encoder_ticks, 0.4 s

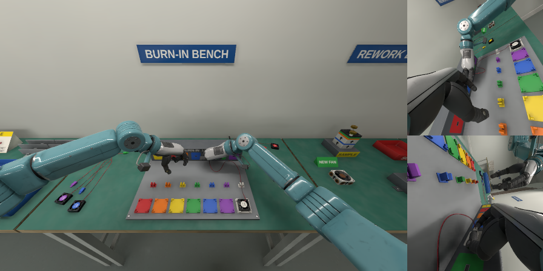R joints 61 13 -45 62 81 -55 -93, 640 -20 28, 52 24 -82, -22 96 14, 0, tips 19 36 105, 19 56 108, 6 44 63. L joints 80 43 -75 104 74 -56 4, 528 105 97, 2 -3 -100, -57 82 -3, 34, tips 15 -13 124, 15 -80 126, 6 -44 74. Torso joints 255. Base. Head 0 37. Camera 175 0 516, 80 0 -60, 0 -100 0
2740,2201,1532,2757,2966,1418,992,0,19,36,105,19,56,108,6,44,63,2961,2539,1195,3231,2893,1412,2093,34,15,-13,124,15,-80,126,6,-44,74,255,0,0,2048,2049,2467

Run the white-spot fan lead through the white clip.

2781,2175,1533,2671,2994,1373,908,0,20,54,95,24,36,92,6,45,62,2961,2537,1195,3227,2894,1412,2090,33,15,-13,125,15,-80,126,6,-43,74,255,0,0,2048,2049,2467
